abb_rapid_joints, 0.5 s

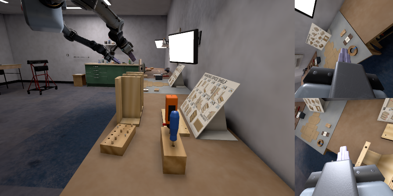R joints 37 73 -59 129 -32 -39 119, 484 -249 1203, 68 22 -70, 1 -96 -29, 0. L joints 49 62 -82 114 -6 -33 8, 550 192 1160, 74 -34 -58, -64 -12 -76, 0. Torso joints 686. Base. Camera 4 -1179 1227, 52 81 -28, 84 -54 2
T_ROB_R: MoveAbsJ [37.1,72.7,-58.7,129.1,-32.1,-39.4,118.8], vmax, fine, tool0;
T_ROB_R: g_MoveTo 0.0;
T_ROB_L: MoveAbsJ [49.2,61.6,-82.1,114.1,-5.9,-32.6,8.2], vmax, fine, tool0;
T_ROB_L: g_MoveTo 0.0;
Set_torso [686.2];
Set_base [0.0,0.0,0.0];

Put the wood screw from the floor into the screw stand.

T_ROB_R: MoveAbsJ [37.0,72.9,-58.7,129.2,-32.0,-39.4,118.9], vmax, fine, tool0;
T_ROB_L: MoveAbsJ [49.1,61.5,-82.1,114.2,-5.7,-32.7,8.1], vmax, fine, tool0;
T_ROB_L: g_MoveTo 0.3;
Set_base [25.2,150.9,16.4];
